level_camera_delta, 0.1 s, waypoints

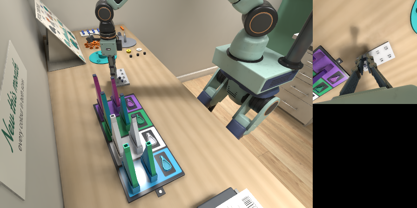R -187 493 724, -1 100 0, -11 0 99, 11. Base. Camera 543, 2 68 73, 100 -3 0

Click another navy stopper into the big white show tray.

R501482495500501499498 B500500500
